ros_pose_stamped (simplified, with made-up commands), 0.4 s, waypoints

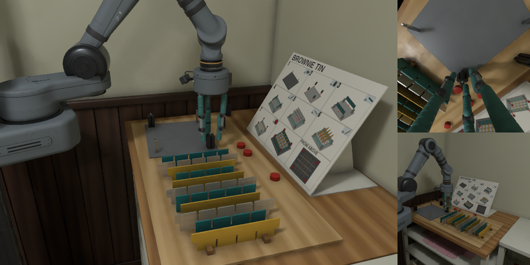R 514 -128 57, 0 0 -100, 36 93 0, 39. Base. Camera -9 -873 470, 50 77 -41, 84 -54 0
pose: {position: {x: 0.5143, y: -0.1276, z: 0.0569}, orientation: {x: -0.185, y: -0.983, z: 0.001, w: 0.001}}
gripper: {position: 0.0389}
base: {forward: 0.0000, left: 0.0000, turn_left: 0.000}

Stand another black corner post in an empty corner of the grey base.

pose: {position: {x: 0.5261, y: -0.1165, z: 0.1035}, orientation: {x: -0.185, y: -0.983, z: 0.000, w: 0.002}}
base: {forward: -0.0002, left: -0.0002, turn_left: 0.000}
